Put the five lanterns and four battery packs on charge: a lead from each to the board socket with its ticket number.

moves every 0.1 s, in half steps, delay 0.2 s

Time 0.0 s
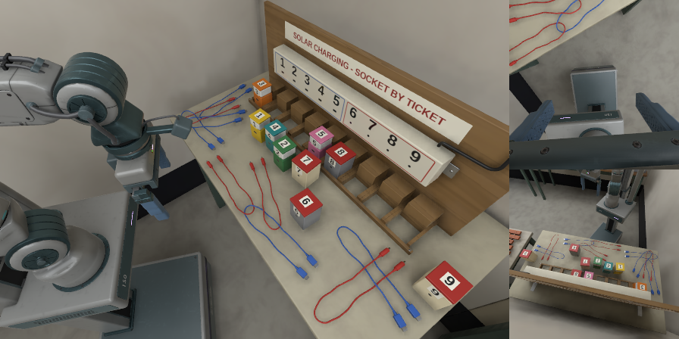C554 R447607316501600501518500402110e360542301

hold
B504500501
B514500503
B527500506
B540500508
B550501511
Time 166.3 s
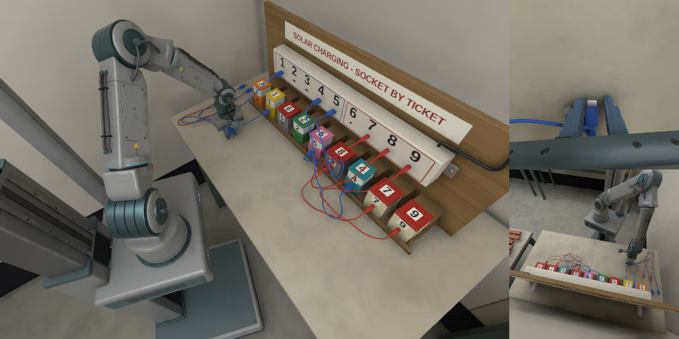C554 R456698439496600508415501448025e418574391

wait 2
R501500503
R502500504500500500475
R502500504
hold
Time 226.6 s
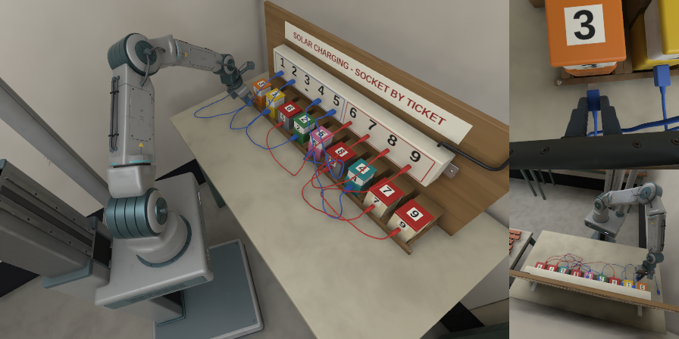C554 R474687474529594520555500417016e416586400

hold
R507500504
R515500507
R520500510
R519500512
R517500511
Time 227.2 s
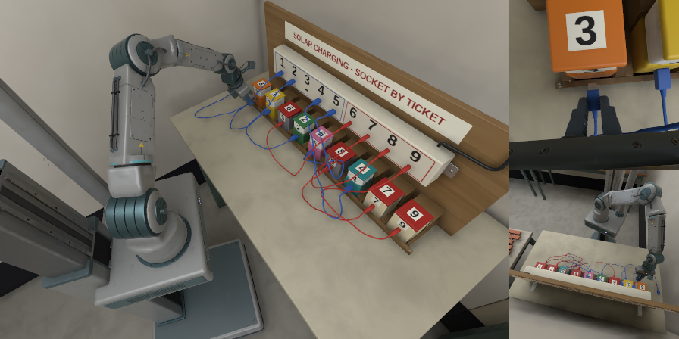C554 R476687475529594520555500417016e417586401

R517500511
R519502512
R519504512
R514504509
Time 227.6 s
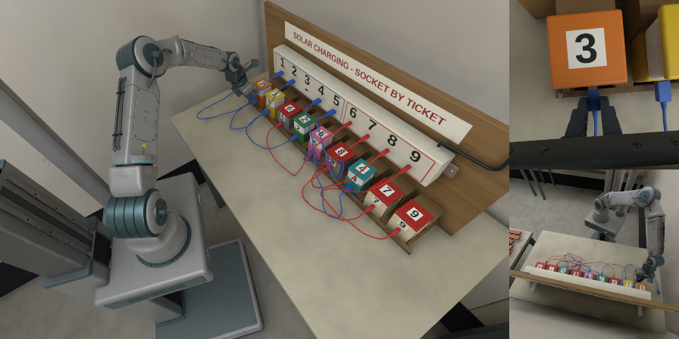C554 R479687477529594519555500417016e420589402

R514504509
hold
R515504507
R513502506
R505502503
R498500499
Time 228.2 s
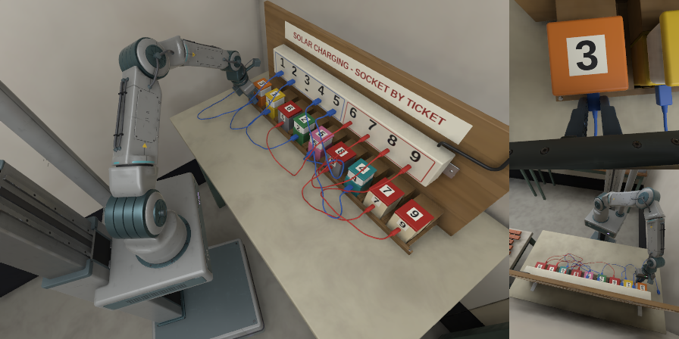C554 R480687478528594519555500416016e421590403

hold
R500498500500500500511
hold
hold
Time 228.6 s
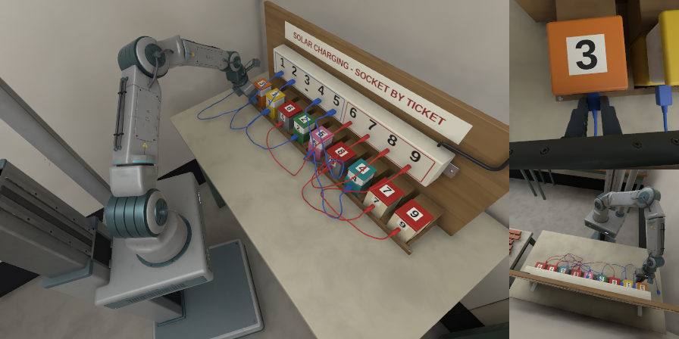C554 R480687478529594520555500417016e421589402

R497500501
R496498500
R496484500
R490468496
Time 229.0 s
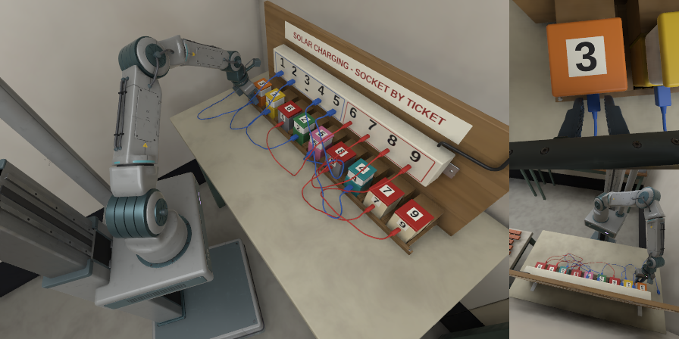C554 R480687478529594519555500416027e421589402

R466458490501498498500e465468480
R443460493502498497500e447468479
R439478540505494492500e451504502
R451504592509490486504e464552531
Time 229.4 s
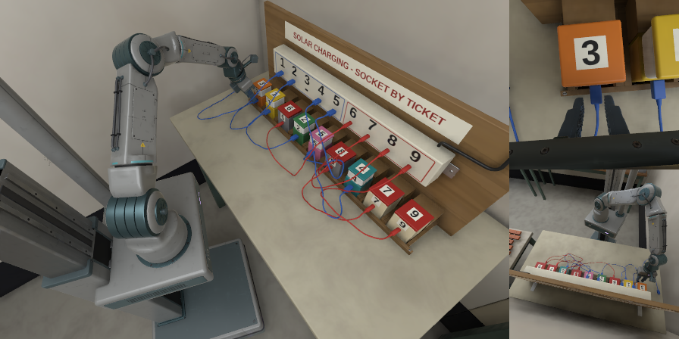C554 R478683478529594520555500417027e417585400

R459520621511488486500e474580545
R458520623511488486500
R462520616511490486500
R467528605510490488500
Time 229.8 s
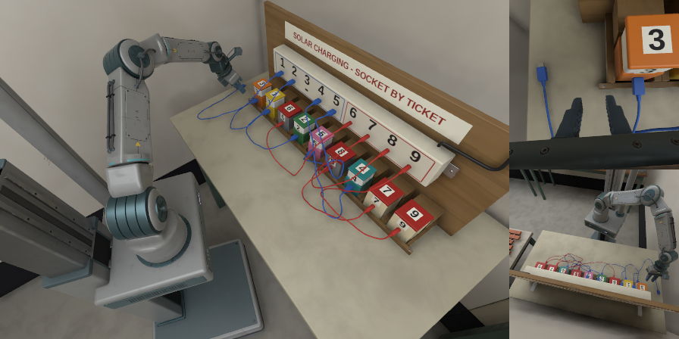C554 R465680493535590527561500420031e409593404

R482534569
R497534531504496498500
R504522509503498499500
hold
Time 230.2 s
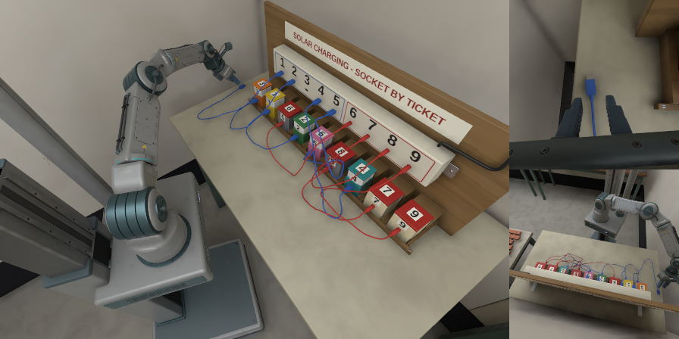C554 R458685513540585534566500425031e409613412

R500500500
hold
R500498500
R498486499
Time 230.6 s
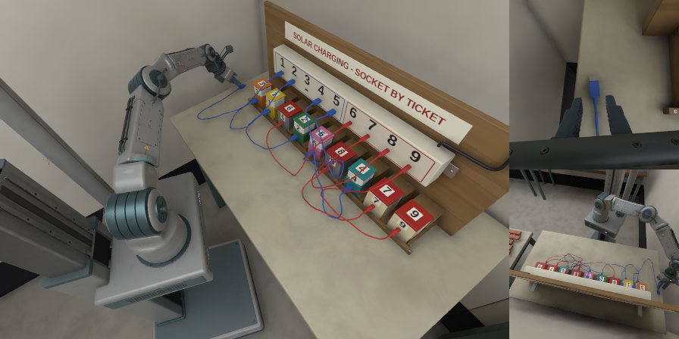C554 R458689515540585536566500425031e410615413

R499480497
R501494498
R502516501
R502518501
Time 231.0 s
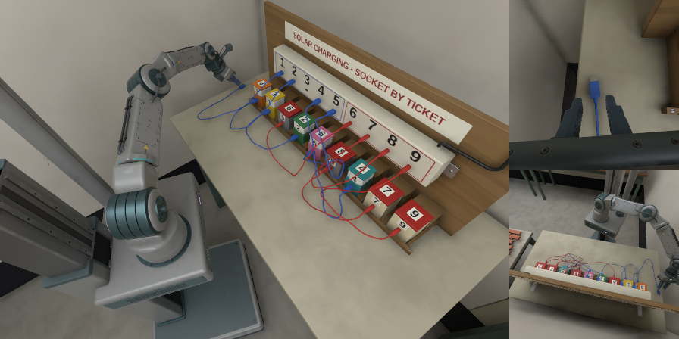C554 R458687515540584536566501425031e410614412

hold
hold
R500498500
R500498500
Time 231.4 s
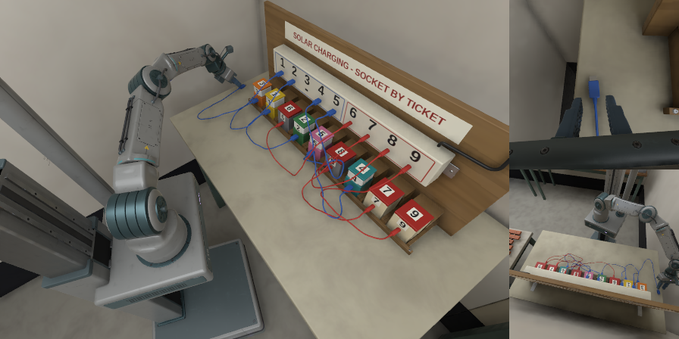C554 R458689515540585536566500425031e410615413

R498486499
R498480499
R500494500
R502516501
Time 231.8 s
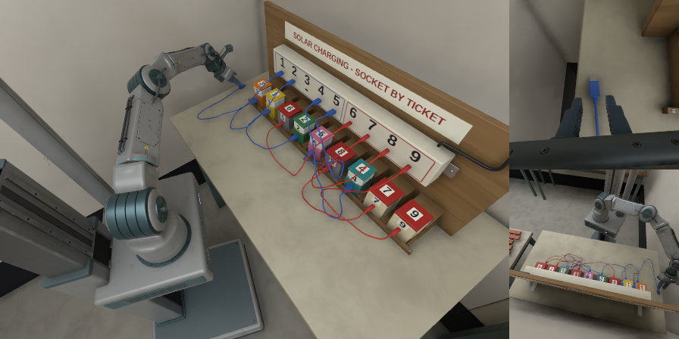C554 R458687515540584536566500425031e410614413

R502518501
hold
hold
hold
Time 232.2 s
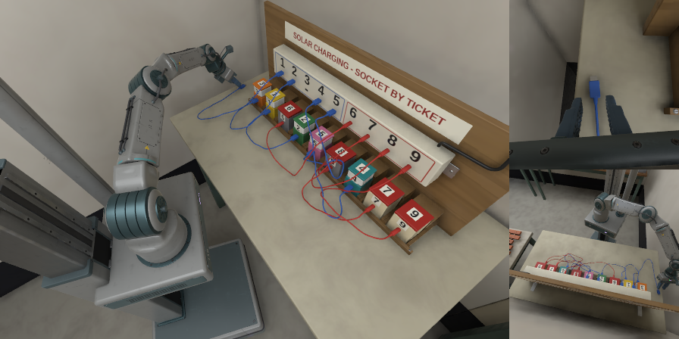C554 R458689515540585535566500425031e410615413

hold
R499486497
R498478496
R499492497
R502516501
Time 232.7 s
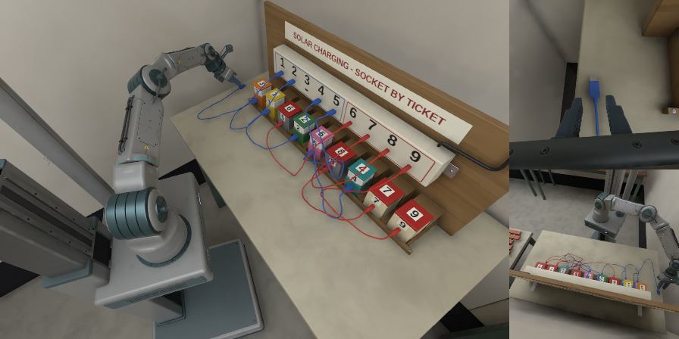C554 R458687515540584536566500425031e410615413

R503518502
hold
hold
hold
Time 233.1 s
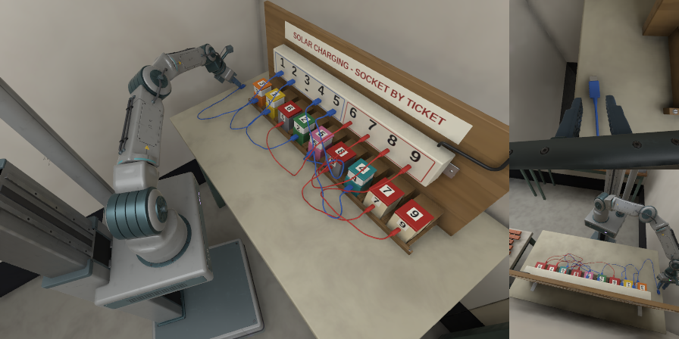C554 R458689515540585535566500425031e410615413

R498488499
R497480498
R498494499
R503516499
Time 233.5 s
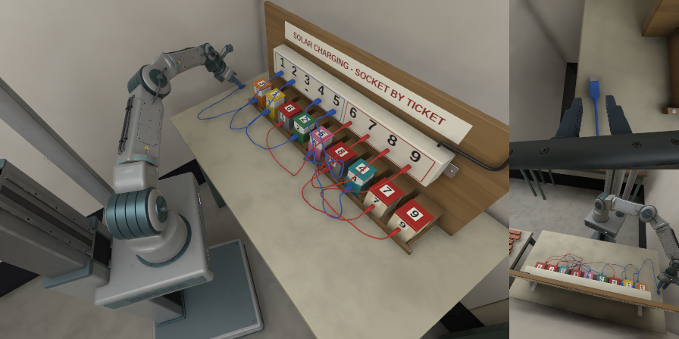C554 R458688515540585536566500425031e410614413

R503518502
hold
hold
R501498498
